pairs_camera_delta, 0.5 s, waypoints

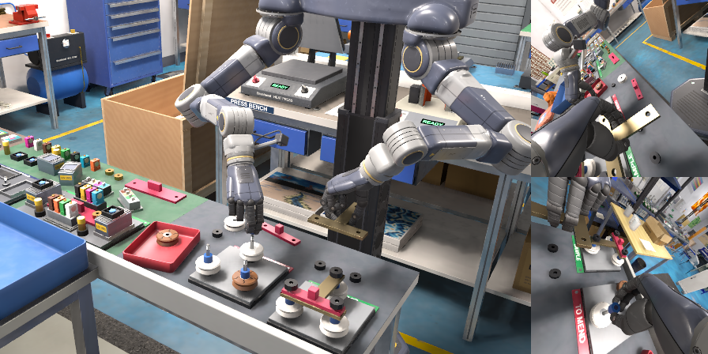R -32 110 1252, -3 90 43, 23 42 -88, 9, tips 15 34 124, 24 61 125, 6 54 124, -10 43 56, -22 42 51. L 172 89 1217, -3 90 43, 84 26 -48, 22, tips 15 -28 124, 24 -65 125, 6 -66 125, -10 -43 56, -22 -42 51. Base. Camera 746, 3 -90 -43

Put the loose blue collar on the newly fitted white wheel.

R: position x=-3 y=+7 z=+2 grip=-9 thumb thumb_x=+2 thumb_y=+10 thumb_z=-3 index index_x=-2 index_y=-8 index_z=-3 middle middle_x=+0 middle_y=-2 middle_z=-1 ring ring_x=+0 ring_y=+1 ring_z=+0 little little_x=+0 little_y=+0 little_z=+0 | L: position x=+0 y=+0 z=+0 grip=-15 thumb thumb_x=+3 thumb_y=-23 thumb_z=-7 index index_x=-1 index_y=+10 index_z=-3 middle middle_x=-1 middle_y=+11 middle_z=-4 ring ring_x=+0 ring_y=+1 ring_z=+0 little little_x=+0 little_y=+0 little_z=+0 | base forward=+0 left=+0 turn_left=+0.0
